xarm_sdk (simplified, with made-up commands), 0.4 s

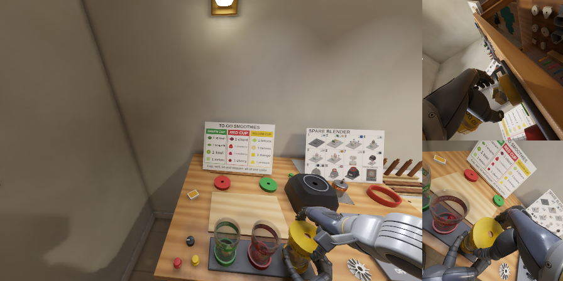R 365 -260 163, 0 -1 -100, 99 13 0, 81, tips 33 0 124, 18 98 126, 1 95 125, -10 43 56, -22 42 51. L 357 -258 68, 98 1 -18, -1 100 0, 70, tips 14 -3 123, 21 -87 125, 5 -88 125, -12 -91 121, -27 -90 109. Base. Camera 121 6 614, 86 8 -50, 9 -100 0
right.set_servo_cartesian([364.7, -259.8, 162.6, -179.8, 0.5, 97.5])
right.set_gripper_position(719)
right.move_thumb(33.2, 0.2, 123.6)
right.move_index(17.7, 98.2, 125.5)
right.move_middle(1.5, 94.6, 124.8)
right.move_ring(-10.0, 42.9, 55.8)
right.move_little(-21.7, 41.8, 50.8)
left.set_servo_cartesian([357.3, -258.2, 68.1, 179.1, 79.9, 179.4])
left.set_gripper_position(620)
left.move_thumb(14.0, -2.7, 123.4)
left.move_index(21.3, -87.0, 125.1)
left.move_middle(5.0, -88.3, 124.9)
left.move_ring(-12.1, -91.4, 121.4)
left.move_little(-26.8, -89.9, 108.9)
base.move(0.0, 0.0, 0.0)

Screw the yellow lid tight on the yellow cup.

right.set_servo_cartesian([363.4, -258.4, 163.8, -179.7, 0.0, 96.8])
right.set_gripper_position(612)
right.move_thumb(32.5, 2.5, 123.4)
right.move_index(18.1, 97.4, 125.6)
right.move_middle(1.5, 93.5, 124.9)
right.move_ring(-10.0, 42.8, 55.7)
right.move_little(-21.3, 41.8, 50.9)
left.set_servo_cartesian([295.2, -247.3, 67.9, 179.1, 79.8, 179.7])
left.set_gripper_position(812)
left.move_thumb(14.6, 7.1, 124.3)
left.move_index(21.4, -99.9, 125.3)
left.move_middle(4.0, -101.1, 125.0)
left.move_ring(-12.2, -103.7, 121.6)
left.move_little(-27.5, -102.5, 103.4)
base.move(0.1, 0.1, 0.0)
